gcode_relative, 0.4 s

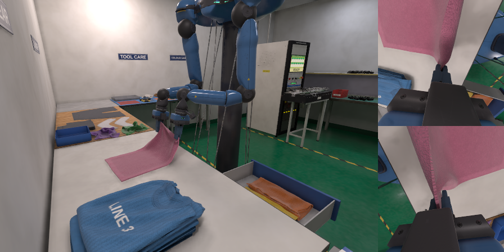R 340 -179 901, 20 -1 -98, 98 -9 20, 8. L 348 39 921, 19 -2 -98, -98 9 -20, 4. Base. Camera 898 840 1278, -59 -75 -29, -78 62 -1

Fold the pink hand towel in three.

T1 G91 G1 X-11.8 Y0.9 Z-10.1 A-0.2 B0.8 C0.0 S5.5
T2 G91 G1 X-12.4 Y1.6 Z-9.9 A0.1 B1.2 C0.0 S0.0
